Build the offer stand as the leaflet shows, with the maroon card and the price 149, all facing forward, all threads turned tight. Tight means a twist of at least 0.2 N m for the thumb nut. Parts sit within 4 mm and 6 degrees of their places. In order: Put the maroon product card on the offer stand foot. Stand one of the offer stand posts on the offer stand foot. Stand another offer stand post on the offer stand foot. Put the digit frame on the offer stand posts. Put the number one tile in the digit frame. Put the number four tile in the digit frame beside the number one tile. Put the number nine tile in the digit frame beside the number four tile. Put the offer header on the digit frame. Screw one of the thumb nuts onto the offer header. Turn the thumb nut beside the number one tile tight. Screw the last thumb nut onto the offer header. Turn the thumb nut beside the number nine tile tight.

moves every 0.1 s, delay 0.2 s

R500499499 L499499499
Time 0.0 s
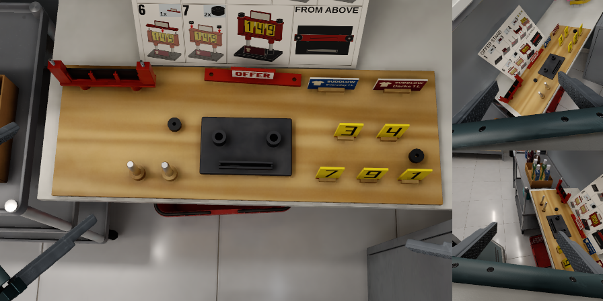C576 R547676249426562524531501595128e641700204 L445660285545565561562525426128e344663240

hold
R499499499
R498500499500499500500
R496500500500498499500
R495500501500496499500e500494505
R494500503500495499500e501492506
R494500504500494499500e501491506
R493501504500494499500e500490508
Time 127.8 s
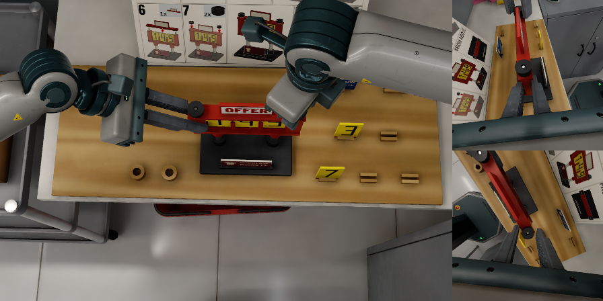C576 R523709319500600500555500583036e601638286 L485724321574567498497500400015e367679270

R500499499500429500500
R500499499500429500500
R501499499500429500500
R501499498500429500500
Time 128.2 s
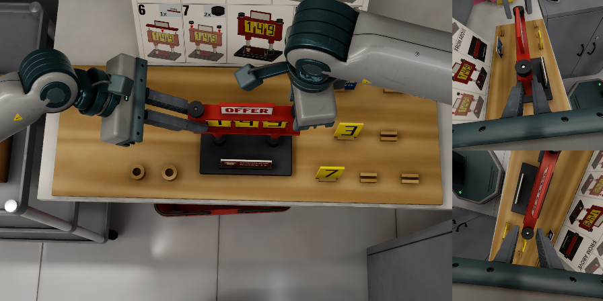C576 R523709320500600500470500595036e601639285 L485724321574567498497500400015e367679270

R501499498500429500500e498501501
R500499498500429500500
R500499499500429500500
R500500499500428500500
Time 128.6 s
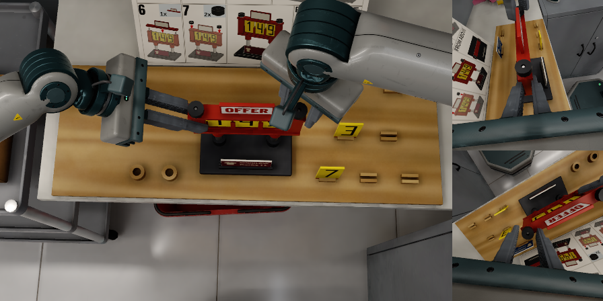C576 R523709319500600500411500546036e601639285 L485724321574567498497500400015e367679270

R501500499500428499500
R501499499500429499500
R501499499500433500500
R500499499500451500500
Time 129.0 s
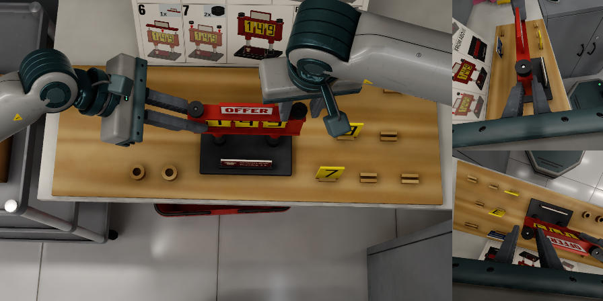C576 R523709320500600500402500479036e601640285 L485724321574567498497500400015e367679270

R500499498500472500500
hold
R501499498500496500464
hold
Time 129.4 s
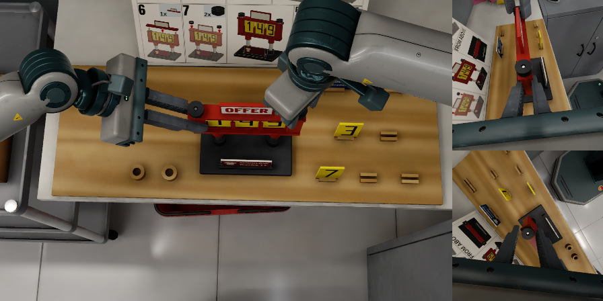C576 R523709320500600500431500427036e601641286 L485724321574567498497500400015e367679270

hold
hold
R500499499500504500500
R500500499500522500500e498498501
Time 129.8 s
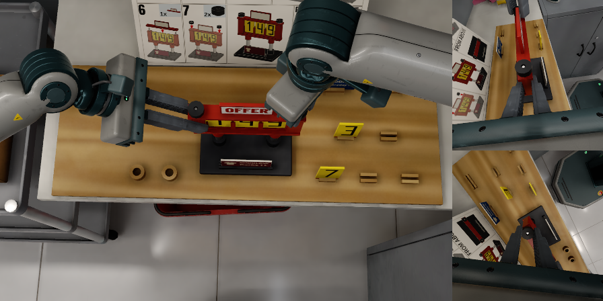C576 R523709319500600500434500425023e601641285 L485724321574567498497500400015e367679270

R500500499500543500500
R501500499500560500500
R501500499500568500500
R501500499500571500500e497497501
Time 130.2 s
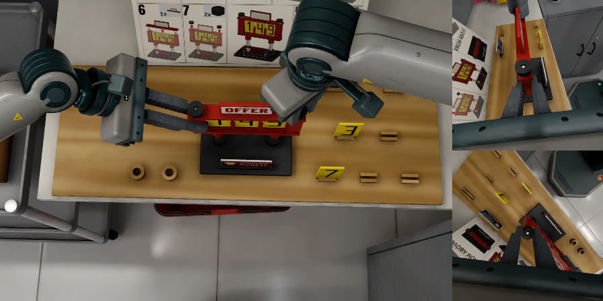C576 R523709320500600500411500454023e601640286 L485724321574567498497500400015e368678270

R501500499500572500500
R501500499500572500500
R500501499500572500500
R501501499500572500500
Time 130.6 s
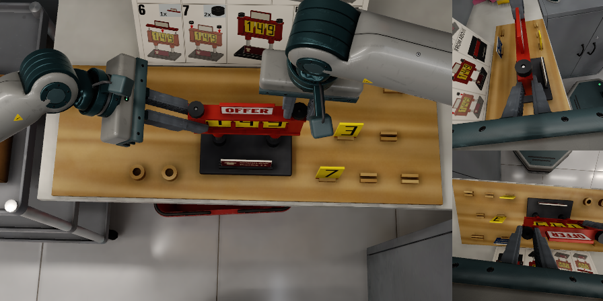C576 R523709319500600500405500531023e601639285 L485724321574567498497500400015e367679270

R501501499500572500500
R501500499500572500500
R501500499500572500500
R501500499500572500500e498498501
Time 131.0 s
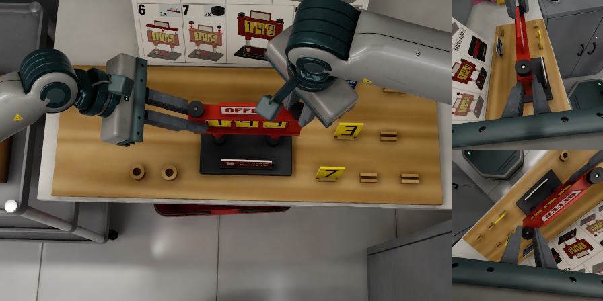C576 R523709320500600500447500585023e601639285 L485724321574567498497500400015e367679270

R501500499500572500500
R501500498500572500500
R501500498500572500500
R501500498500572500500e497496501
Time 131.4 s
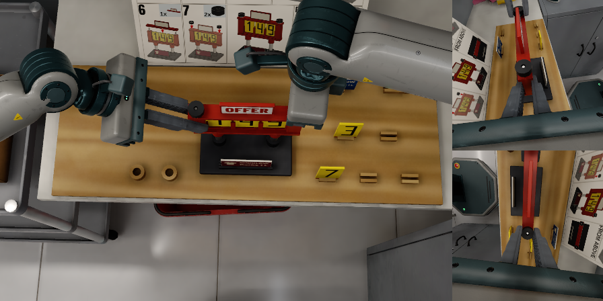C576 R523709320500600500533500594023e601638285 L485724321574567498497499400015e368679270

R501500499500572500500
R501500499500572500500
R500500499500572500500
R501500499500572500500
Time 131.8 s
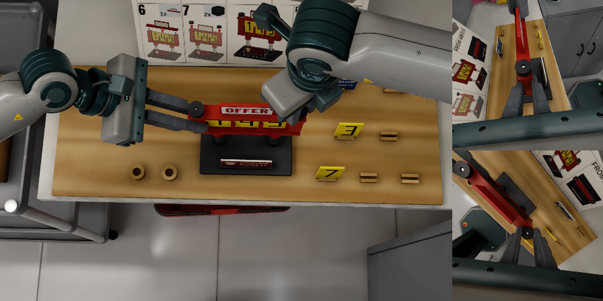C576 R523709320500600500586500551023e601637285 L485724321574567498497500400015e368679270

R501500499500572500500
R501500499500572500500
R501500499500572500500
R500500499500572500500e497495501
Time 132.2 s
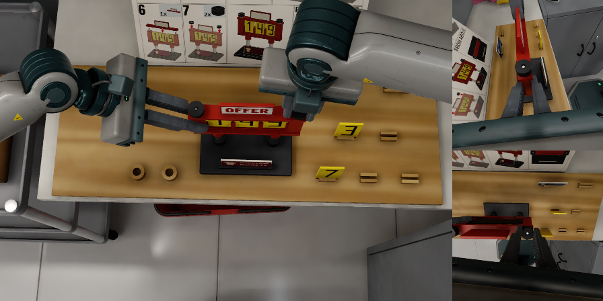C576 R523709320500600500597500474023e601637285 L485724321574567498497500400015e368679270

R500500498500572500500
R500500498500572500500
R501500498500569500500
R501500499500550500500
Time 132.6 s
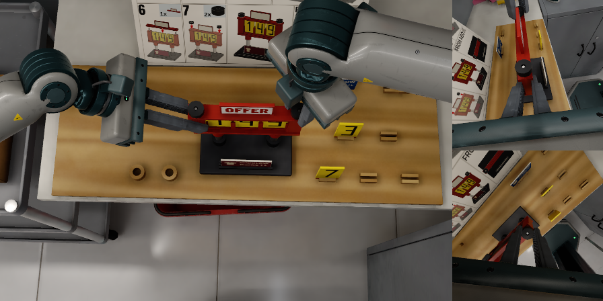C576 R523709320500600500549500413023e601635285 L485724321574567498497500400015e367679270

R501500499500529500500
hold
hold
hold
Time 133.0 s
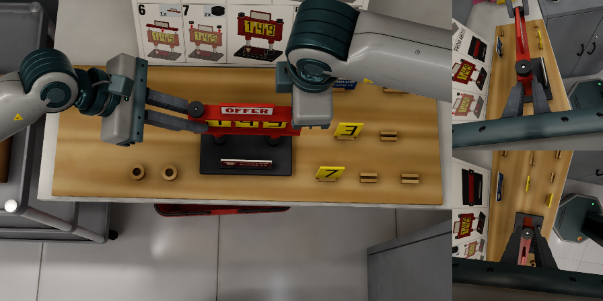C576 R523709319500600500497500400023e601635285 L485724321574567498497500400015e368679270

hold
R500499499500500500513
R500499499500496500500
R500499499500477500500
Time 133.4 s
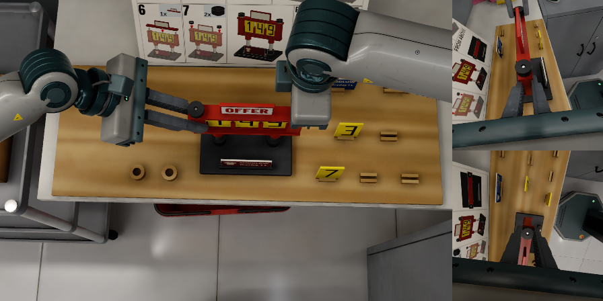C576 R523709319500600500496500400023e601635285 L485724321574567498497500400015e368679270

R500498499500456500500
R500498499500440500500
R501499499500433500500
R501499499500431500500e499504501
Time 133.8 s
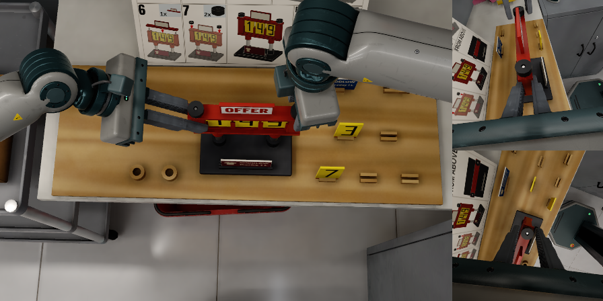C576 R523709319500600500524500403036e601635285 L485724321574567498497500400015e367679270

R501499499500430500500
R500499499500429500500
R500499498500429500500
R500499498500429500500e498502501
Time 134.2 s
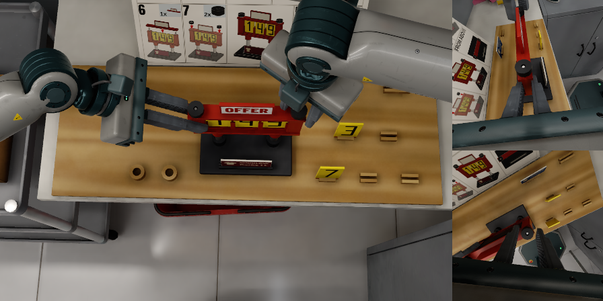C576 R523709320500600500584500446036e601636285 L485724321574567498497500400015e367679270

R500499499500429500500
R501499499500429500500
R501499499500429501500
R501499499500429501500
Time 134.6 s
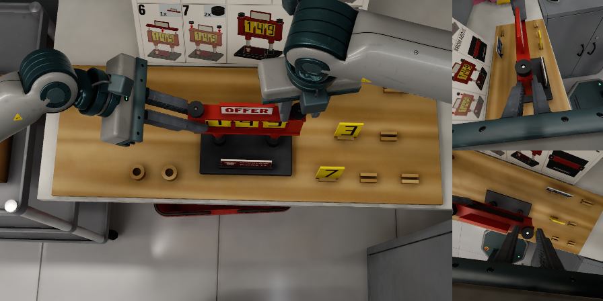C576 R523709320501600500595499532036e601637286 L485724321574567498497500400015e367679270

R501500499500429500500e501504500
R500499498500429500500
R500499498500429500500
R500499498500429500500
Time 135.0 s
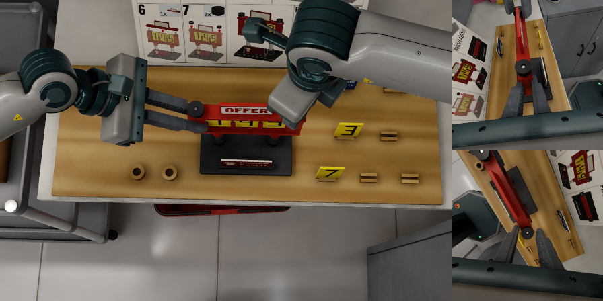C576 R523709320500600500553500585036e601638285 L485724321574567498497500400015e367679270

R501500499500429500500
R501500499500429500500e498502501
R501499499500429500500
R500499499500429500500
